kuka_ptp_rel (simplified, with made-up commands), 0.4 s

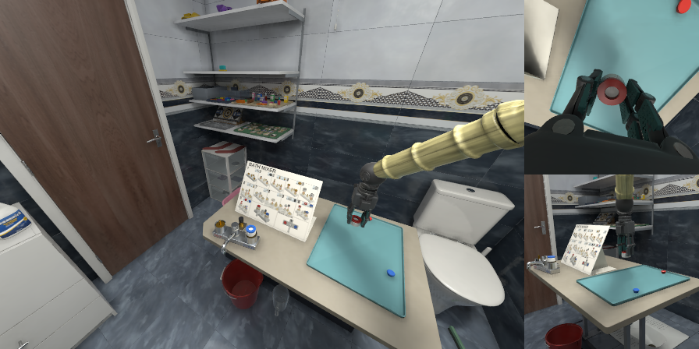R joints 144 34 6 107 -48 -43 43, 698 -413 146, 2 -1 -100, -36 -93 0, 42. Torso joints 630. Base. Camera 141 -1 703, 86 0 -51, 0 -100 0

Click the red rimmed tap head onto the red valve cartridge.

PTP_REL {A1 0.36, A2 -7.86, A3 3.96, A4 6.97, A5 1.53, A6 4.58, A7 9.65}
GRIP(33.3)
